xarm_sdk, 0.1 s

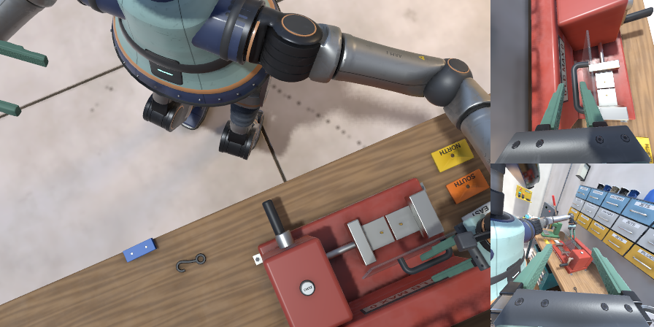R 296 -101 1322, -10 99 -7, 93 12 34, 80. L 312 623 1095, 53 -19 -83, -68 -68 -27, 30. Camera 355 278 1964, -11 -6 -99, -37 93 -1
right.set_servo_cartesian([296.1, -101.1, 1321.5, 101.5, -69.6, 175.2])
right.set_gripper_position(850)
left.set_servo_cartesian([312.0, 622.8, 1095.1, -161.9, -29.4, -54.0])
left.set_gripper_position(318)

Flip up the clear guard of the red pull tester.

right.set_servo_cartesian([296.2, -101.1, 1321.4, 101.5, -69.6, 175.2])
left.set_servo_cartesian([318.3, 630.3, 1099.4, -162.0, -29.3, -54.0])
